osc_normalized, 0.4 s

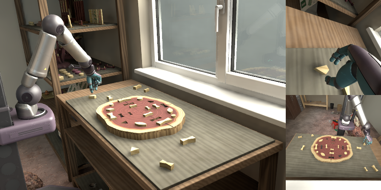R 466 238 71, 0 0 -100, 63 77 0, 40, tips 15 20 125, 24 74 125, 6 74 125, -10 40 66, -21 39 60. Base. Camera -97 -1412 582, 46 83 -31, 86 -50 -6

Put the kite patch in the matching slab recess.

[-0.005, 0.009, -0.049, 0.011, 0.000, 0.008, 0.18, 0.000, 0.000, 0.000, 0.000, 0.000, 0.000, 0.000, 0.000, 0.000, 0.000, 0.000, 0.000, 0.000, 0.000, 0.000, 0.000, 0.000, 0.000]
